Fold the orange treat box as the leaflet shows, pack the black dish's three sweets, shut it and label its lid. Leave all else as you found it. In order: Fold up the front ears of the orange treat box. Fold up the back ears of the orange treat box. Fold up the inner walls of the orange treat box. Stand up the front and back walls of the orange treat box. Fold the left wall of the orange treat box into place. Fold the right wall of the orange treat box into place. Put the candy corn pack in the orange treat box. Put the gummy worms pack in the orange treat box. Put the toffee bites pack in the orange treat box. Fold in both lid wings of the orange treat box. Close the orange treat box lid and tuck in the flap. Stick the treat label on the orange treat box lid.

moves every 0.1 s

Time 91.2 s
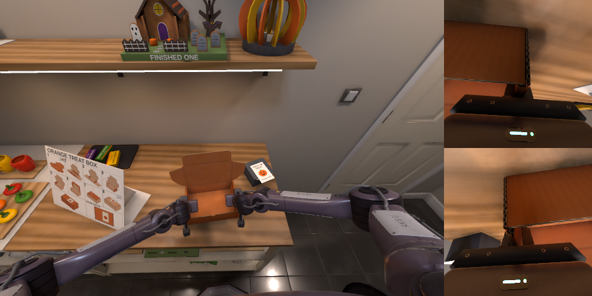C547 R513692347490582556401496488014e588598287 L456693339492582557401500487009e399610253 E493546

R502502499500499504493
R502502499501500496493
R501502499501500494494
R500502499501500495494
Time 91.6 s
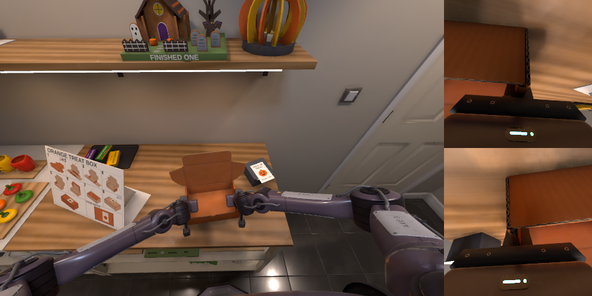C547 R513692347490582556401497487010e588598287 L457693339493582557401500487009e399610253 E493546

R500502499501500497495
R500502499501500499495
hold
hold
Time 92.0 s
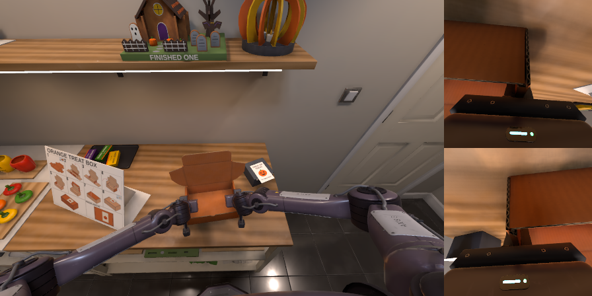C547 R513692347492582557401500487009e587598288 L456693339492582557401500487009e399610253 E493546

hold
hold
R500502499500501500506 L500498499500501500523
R500504499 L500496499
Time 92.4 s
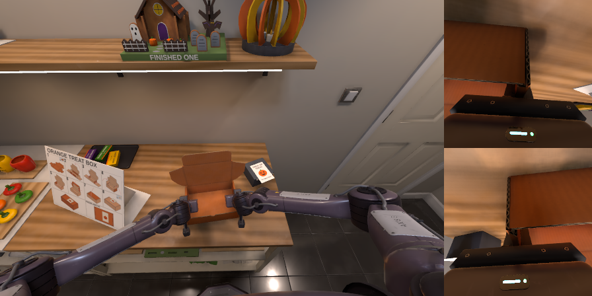C547 R513692347492582557401500487008e587598288 L456693339493582557401500487009e399610253 E493546

R500510498e494501502
R501517496 L500497500
R501527492500500500506
R502535488
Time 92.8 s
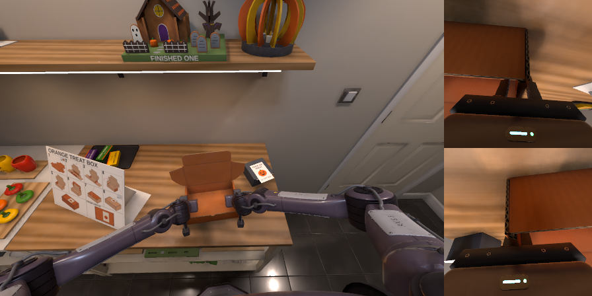C546 R513694348493583556401499488010e585599289 L456693340493582557401500488032e399610254 E493546

R502534488
R500501501500500500506 L500501501
hold
hold
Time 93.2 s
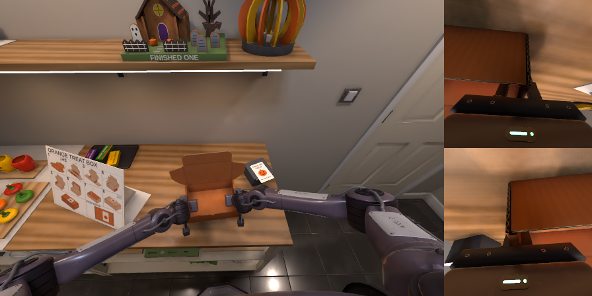C547 R513694348493585553401499488010e585600288 L456693340493582556401500488032e399610254 E493546

hold
hold
R501502498502500501514
hold
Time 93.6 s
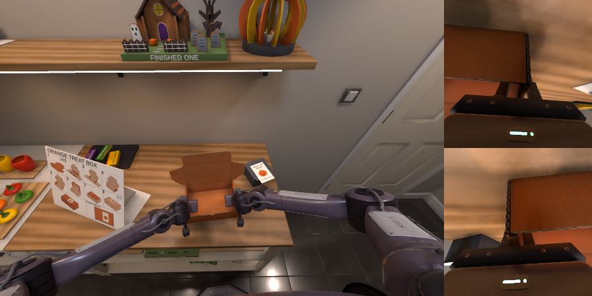C547 R513694348492584554401499488023e586599287 L456693339493582557401500488032e399610253 E493546

hold
hold
R501502498501501499500
R504501498504500495500
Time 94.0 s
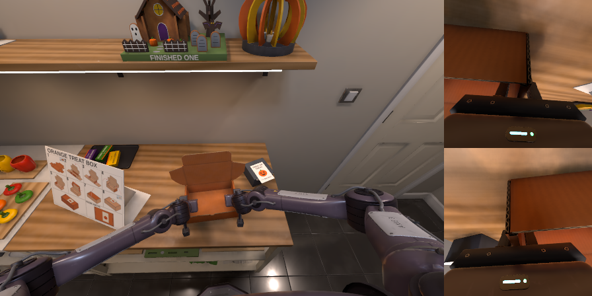C547 R513694347493584554401500488023e586599287 L457693339493582556401500488032e399610253 E493546

R506499497507500490500
R505506495505500492500
R502515494e489502503
R502524492
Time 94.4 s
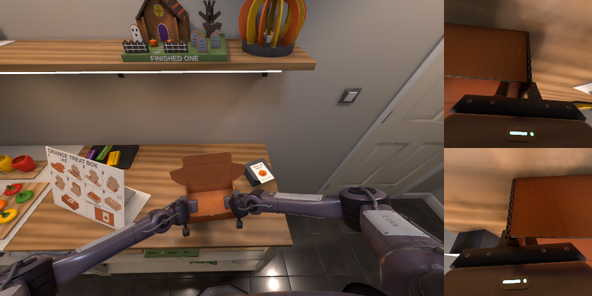C547 R514695348501581558401509488023e583600289 L457693339493582557401500488032e399610253 E493546

R503532488
R504534488
R500501502500500500500
hold
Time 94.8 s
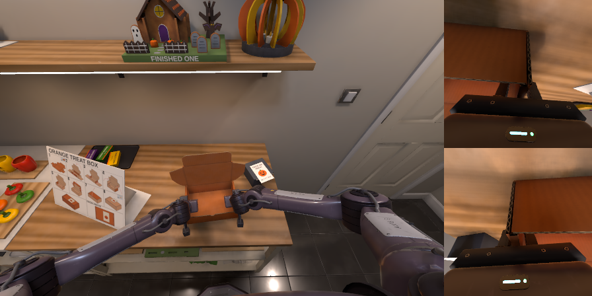C547 R514694348499585553401507487023e584601288 L456694340493582556401500488032e399610254 E493546

hold
hold
hold
L497500499500500505500
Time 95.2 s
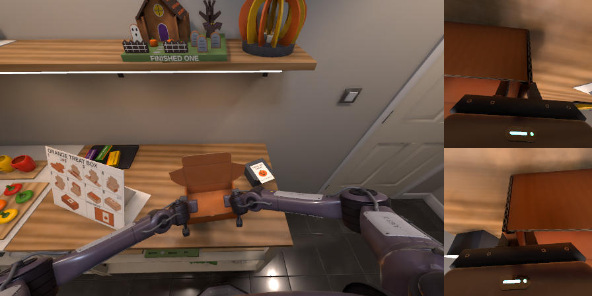C547 R514694348500583556401508488023e583601288 L456693339492582557401499487032e399610253 E493546

L495501501499499511500
L494501502498499513500
L495502501499500512500
L497508498500500507500
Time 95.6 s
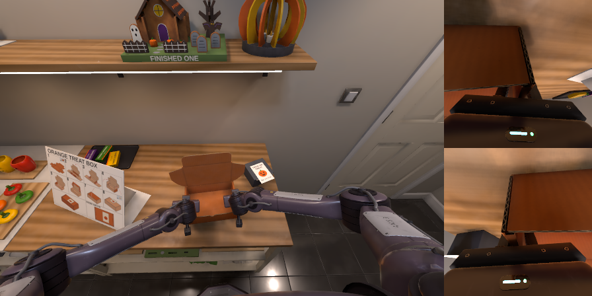C547 R513694348500583556401508488023e583601288 L454694340478580555403482487032e403610257 E493546

L499515496
L500525492
L500532489500500501500
L500532488
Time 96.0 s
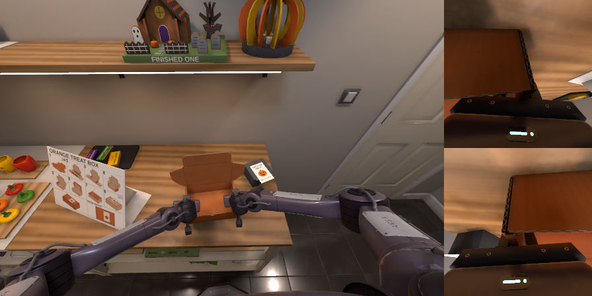C546 R513695350500582557401508489023e583601290 L454696341479582554402483487032e404612259 E493546

L500529489
L499517494
R500503500501500500508 L499506498503500503500e500496506
R501502500 L501500500505500498500e495494503
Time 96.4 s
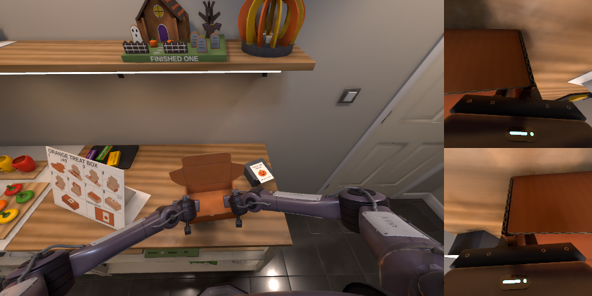C547 R513695349500583556401508488023e582601289 L454696340478583552402483487032e404612257 E493546

R501500500501500500500 L504496502506500492500
R501499500 L505492501506500489500
R501498500 L505490501505500489500
R501498500 L503493500503500493500
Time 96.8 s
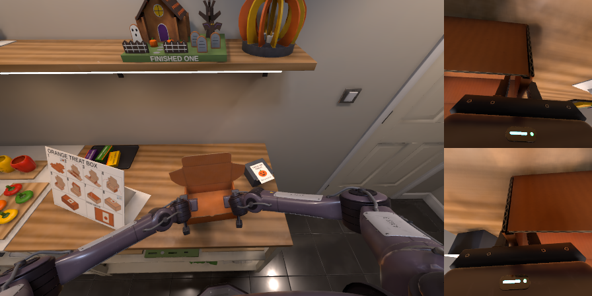C547 R514694347500583556401508488031e583601288 L456693340490582556401497487032e400611253 E493546

hold
hold
L500499500
hold
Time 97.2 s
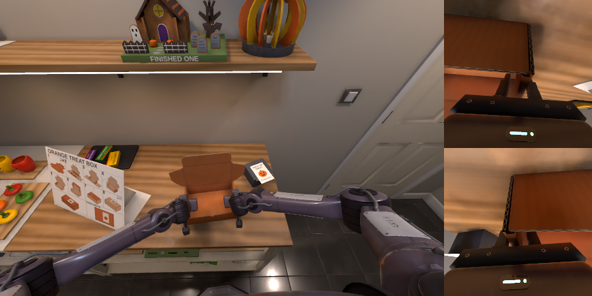C547 R514694348500582557401508488031e583600287 L456692340492582557401500487032e399610252 E493546

hold
hold
R500499500
hold
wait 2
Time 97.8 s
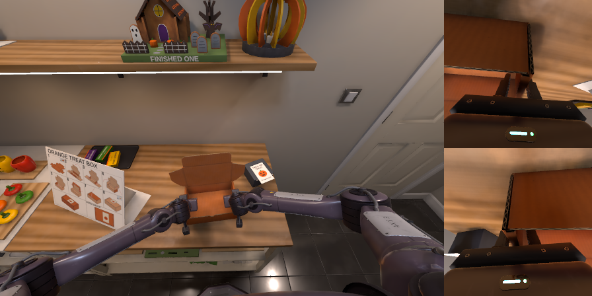C547 R514694348500582557401508488031e584600288 L456692340492582557401500487032e399610252 E493546

R501485489 L502485489
R500471479e516493496 L503471478500500500539
R498466477e515493496 L503465474
R494467482500499501500 L502467473
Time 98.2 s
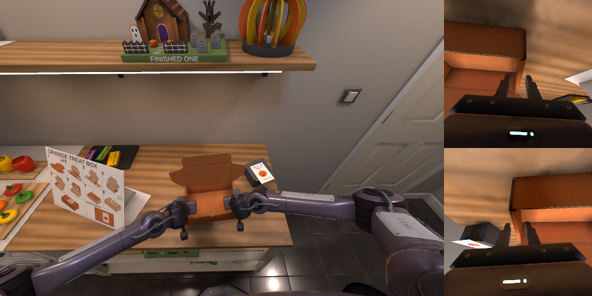C547 R513682340500582557401508488031e589598286 L457680331492582557401500487032e394608248 E493546

R484469494501495502500 L498471474498497499500
R474471505502491504500 L496475475495495499500
R467473511502489505500 L494476476494494499500
R469476511502489505500e492493512 L493478477495495499500e512517471
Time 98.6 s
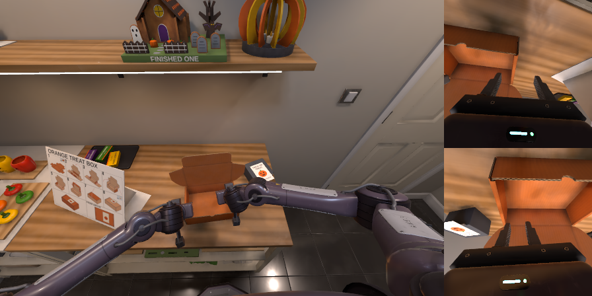C547 R501670343487580558403502475031e589597287 L455669321490586551402501480071e392611237 E493546

R481486506 L495487485497497500500e510512483
R494495501501498501500 Le506506496
L501500499
hold
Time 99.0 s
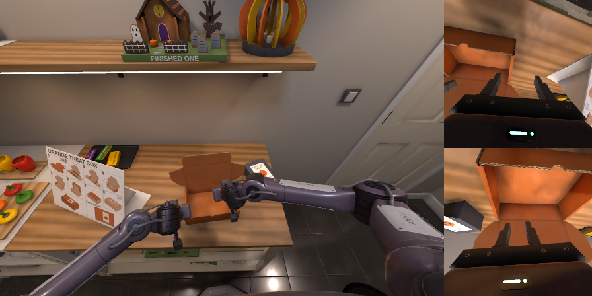C547 R498667344483579559404501471031e588595290 L454667319489586549402500478071e394613233 E493546

hold
hold
hold
L498499499
L494499500501501500500e495495501
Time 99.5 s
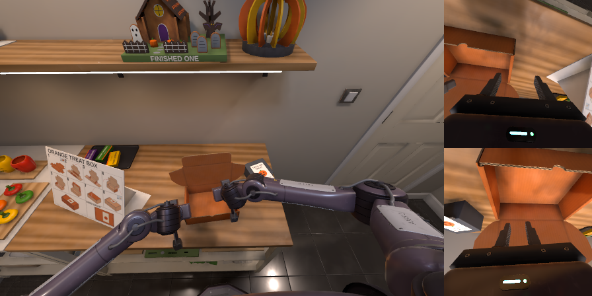C547 R498668344483579559404501471031e588595289 L454667318489586549402500479071e394613233 E493546

L490499500501502500500e488489503
L486498501502503500500e484485503
L482497500502504500500e481481501
L477497498501504500500e478477500
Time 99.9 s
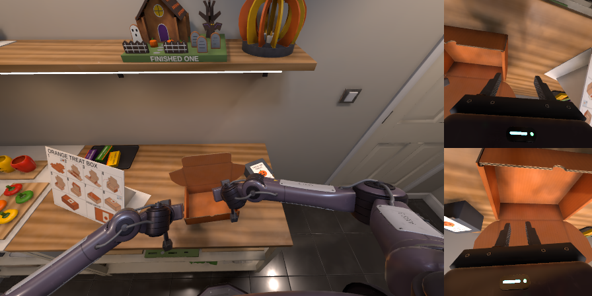C547 R498668344483579559404501471031e588595289 L448666319491585552402500483071e387607233 E493546

L473496496500504499500e476472500
L469496493499503499500e475468498
L465495490498503500500e476463496
L461494486496502500500e477459494
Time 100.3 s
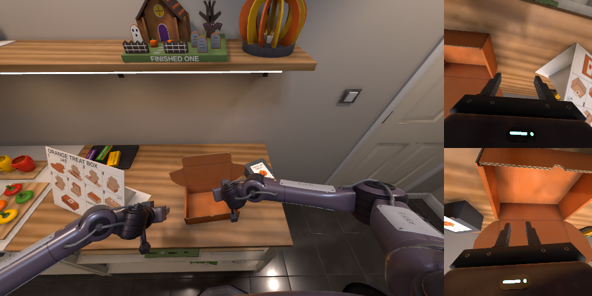C547 R498668344483579559404501471031e588595289 L432664316495586550401501488071e376592232 E493546

L458493481494501499500e479457491
L456491477493499499500e482456488
L455490473492497499500e486456484
L456488470491495499500e490457483
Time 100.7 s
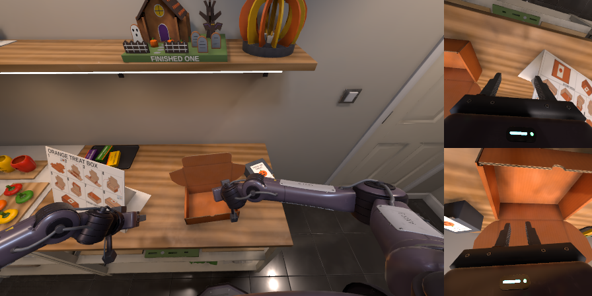C547 R499668344483579559404501472031e589595289 L415661307495591542401501486071e368571226 E493546

L458486467491493499500
L462485465491492499500
L466484465491492499500
L470484467492491498500
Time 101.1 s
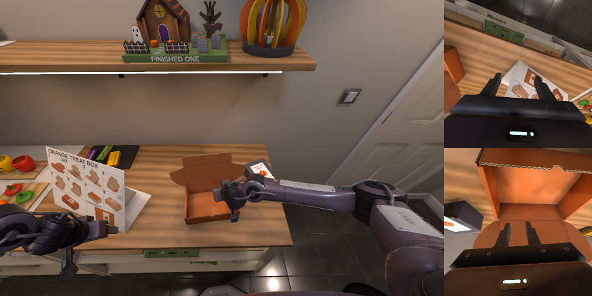C547 R499668344483579559404501471031e589595290 L396654291493596527404500473071e366553217 E493546

L475485469493491498500e504476481
L480487472494491498500e505482482
L485489477495492498500e504487485
L490491481496494499500
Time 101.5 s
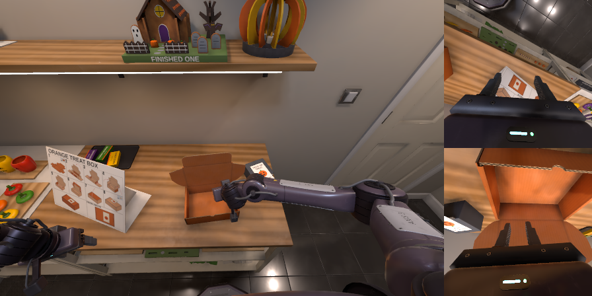C547 R499668344483579559404501472031e589595290 L387649280493598518408501461071e369543208 E493546

L494494488497496500500
L498497494
L500498498
L501499499
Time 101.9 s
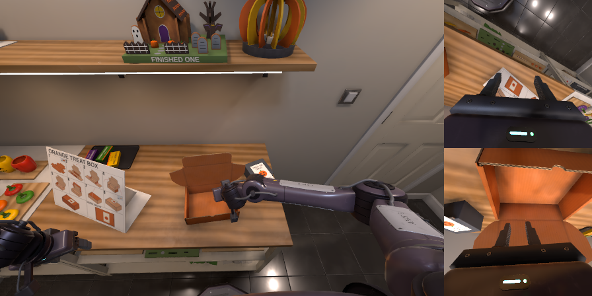C547 R499668344483579559404501471031e588595290 L386648278493599516409500459071e369541206 E493546

hold
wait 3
L502498499
hold
hold
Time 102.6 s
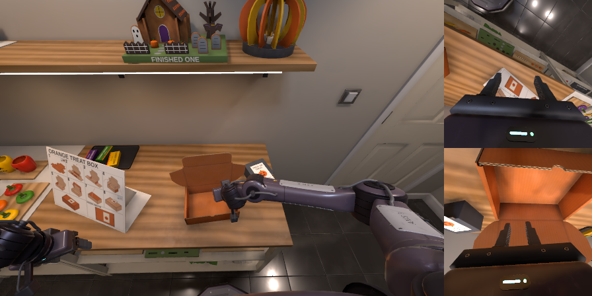C547 R499668344483579559404501471031e588595290 L386648278493599516409500459071e369541206 E493546

hold
B500500498
B498500491
B496501482
B494502471
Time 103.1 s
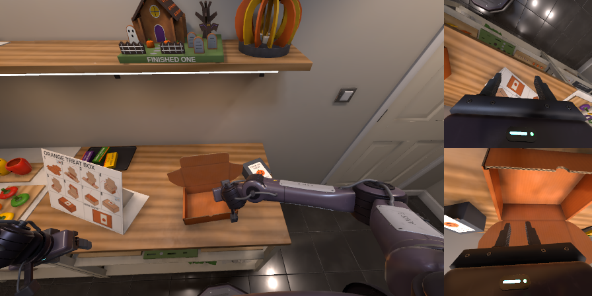C547 R499668344484579559404501472031e589595289 L386648278493599516409500459071e370541206 E493546

B492503462
B490503453
B489504445
B488504438
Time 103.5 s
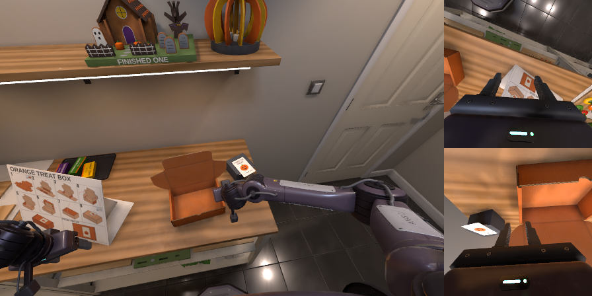C547 R499668344484579559404501472031e590595287 L386648278493599516409500459071e369541209 E493546

B487505432
B485505428
B484506424
B484506422
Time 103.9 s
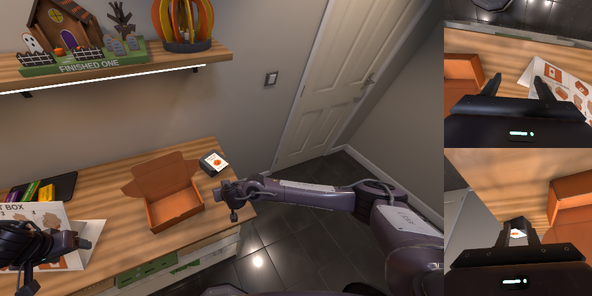C547 R499668344483579559404501471031e588595289 L386648278493599515409500459071e369541206 E493546

B485506421
B485506422
B485505423
B485505426
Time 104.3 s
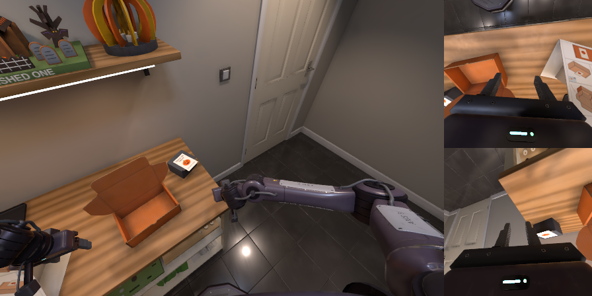C547 R499668344483579559404501471031e588595290 L386648278493599516409500459071e369541206 E493546

B486505431
B487505436
B488504443
B490503451
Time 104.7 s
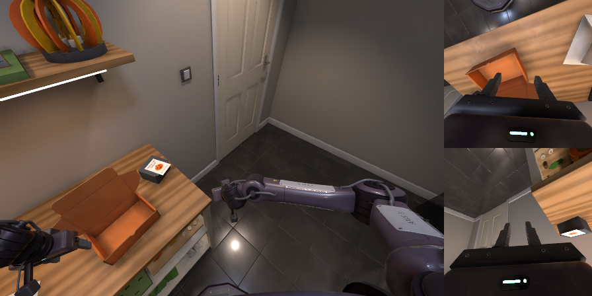C547 R498668344483579559404501471031e588595290 L386648278493599516409500459071e369541207 E493546

B492502460
B494502469
B496502479
B498501489
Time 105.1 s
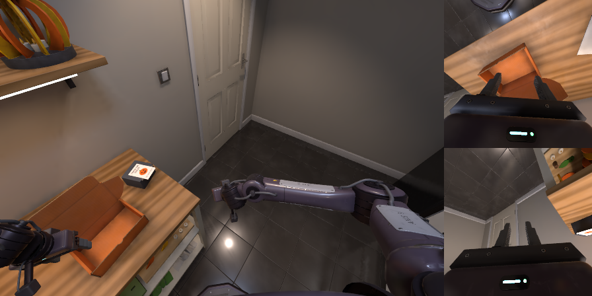C547 R498668344483579559404501471031e588595290 L386648278493599515409500459071e369542207 E493546

hold
hold
hold
hold
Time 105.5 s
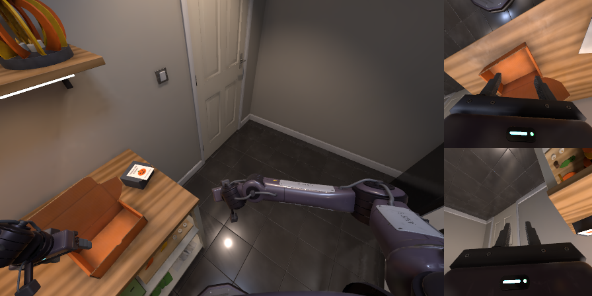C547 R499668344483579559404501471031e589595290 L386648278493599516409500459071e369541206 E493546

L485490489501505500500
L469480479502511501500
L462476474503513501500
L463476474503513501500
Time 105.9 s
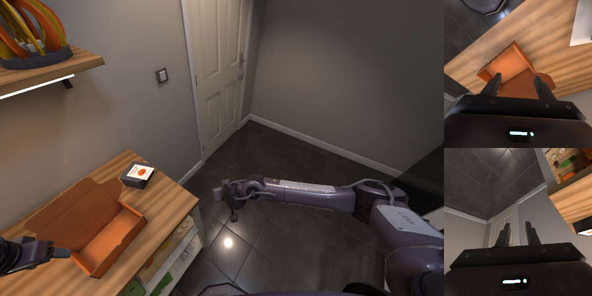C547 R499668344483579559404501471031e589595289 L375641271494598519404500471071e376530197 E493546

L461477479502513501500
L460479485502511500500
L457483496501502500500
L454486506500492501500
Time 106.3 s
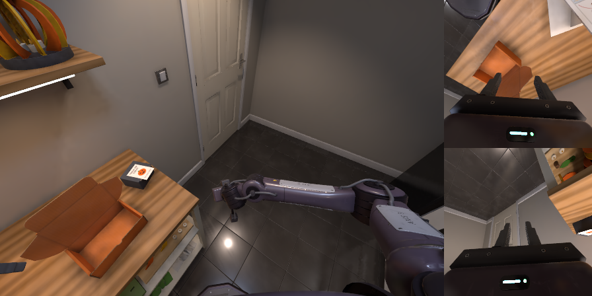C547 R498668345483579559404501471031e588595290 L356633266496597522401500484071e382522192 E493546

L455488514500486500500
L456491519500485500500
L457497520500484501500
L460505518500483501500
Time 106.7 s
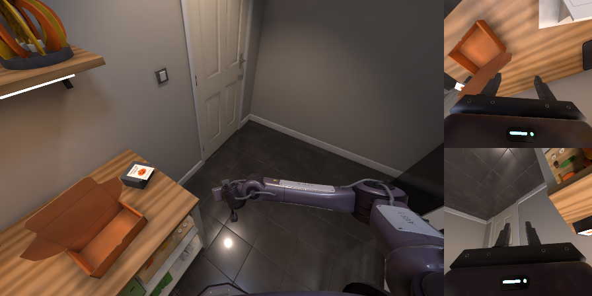C547 R499668344483579559404501471031e589595290 L339629272493598521406500465071e376529199 E493546

L467517514499483500500
L473528510498483499500
L477535507498482499500
L479539506498482499500
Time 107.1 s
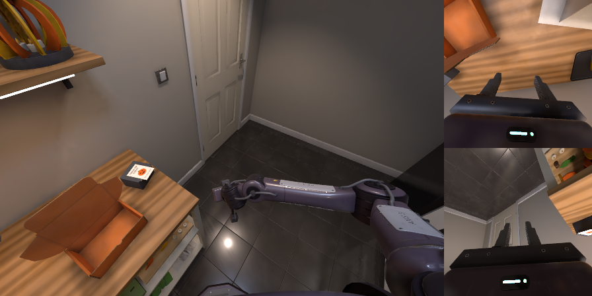C547 R499668344483579559404501471031e589595290 L323641279489598516421500439071e369542210 E493546

L480541506498483499500
L480540506499483499500
L480540505498482499500
L482537505498484499500
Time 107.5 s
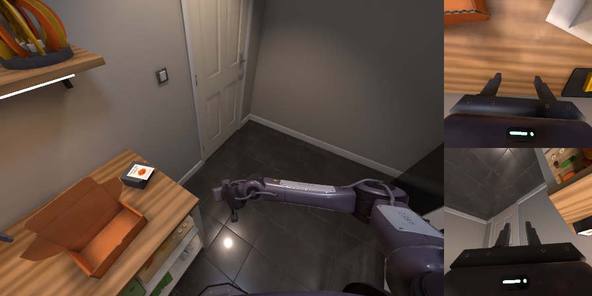C547 R499668344483579559404501471031e589595289 L314659282488599509440500420071e367562222 E493546

L491523503499490499500
L498506500
hold
L502497497
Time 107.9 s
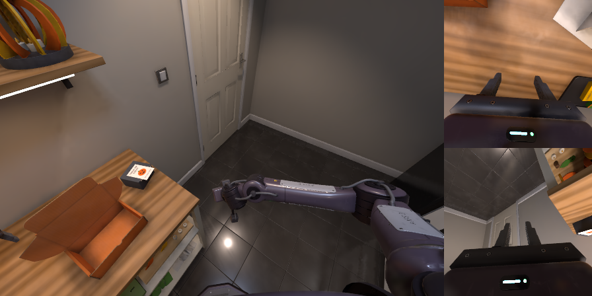C547 R499668344483579559404501472031e589595289 L311666283489599507447500415071e368569228 E493546

hold
hold
E508501
E530502
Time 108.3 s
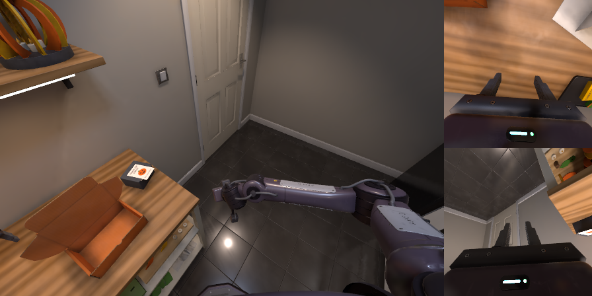C547 R500668344484579559404501472031e589595289 L311666284488599508446500416071e368569229 E493546

R501499499 E562505
E595507
E620509
E633510
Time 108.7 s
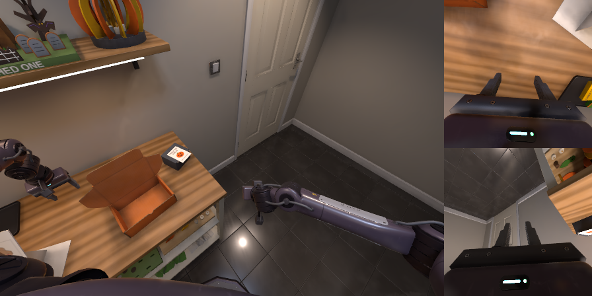C548 R539667337505579561400501506031e605594254 L342665344492599511421500439071e376568273 E513547

E632510
E616509
E587507
E552504
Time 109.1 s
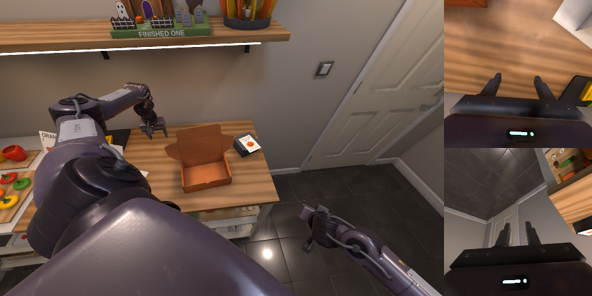C551 R589667301534579550417501555031e605593197 L421664406498599514401500487071e416567327 E543550

hold
hold
hold
hold
hold
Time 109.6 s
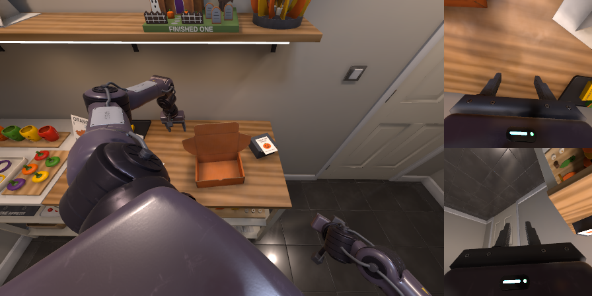C551 R595666293539579547422501562031e602593188 L437664412499599514400500495071e425567334 E548550

hold
hold
B498504500
B495511500
B491519500
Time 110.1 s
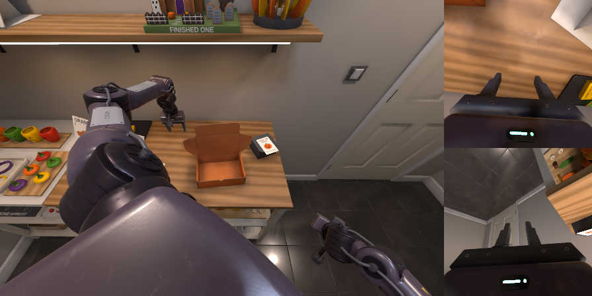C551 R594667293538579547422501562031e601593188 L436663413499599514400500495071e424567334 E548550

B487526501
B483532501
B481538501
B479543500
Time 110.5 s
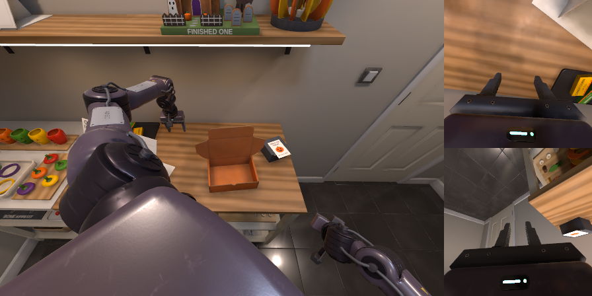C551 R594666293539579547422501562031e601593188 L436664412499599514400500495071e424567334 E548550

B477547500
B475550501
B474552501
B473554501
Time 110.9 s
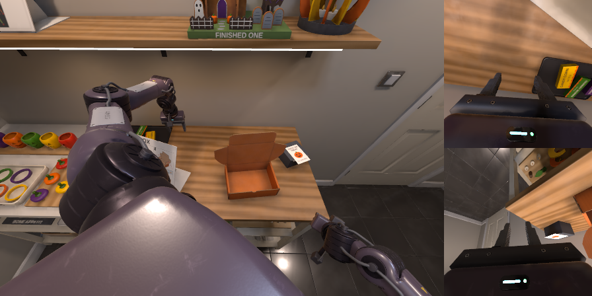C551 R594666293539579547422501562031e604593187 L436664412499599514400500495071e428567333 E548550

B473555501
B473554501
B474552501
B475549501
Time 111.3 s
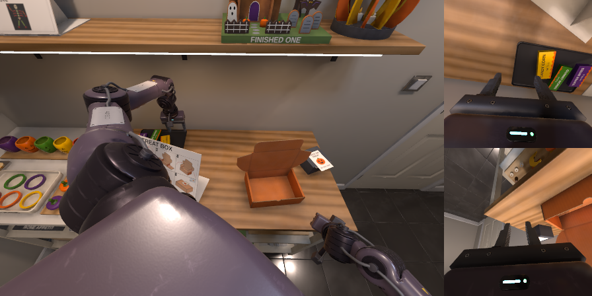C551 R595666293539579547422501562031e602593188 L437664412500599514400500495071e425567334 E548550

B477546501
B480542501
B482537500
B485531500
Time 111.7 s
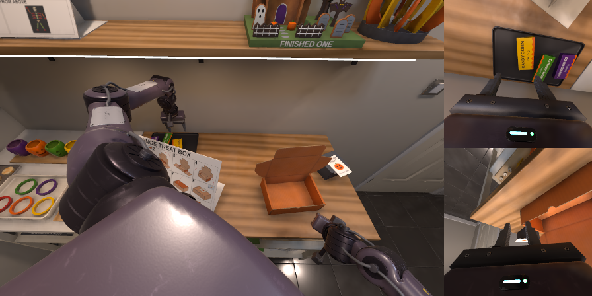C551 R595666293539579547422501562031e604593187 L437664412500599514400500495071e427567333 E548550

B488524500
B491517501
B495510500
hold
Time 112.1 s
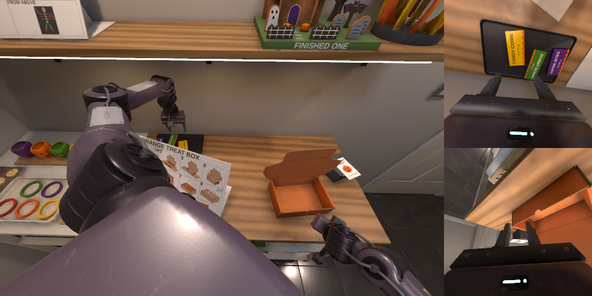C551 R596666293539579547422501562031e603593187 L438664412500599514400500495071e426567333 E548550

hold
hold
hold
hold
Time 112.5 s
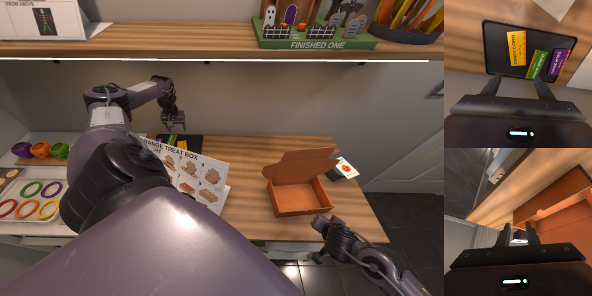C551 R595667293539579547422501562031e601593188 L436664412499599514400500495071e424567334 E548550

R498499499 L501517488500496500500
L505534478500492500500
L508540475500491500500
L507538477501491500496
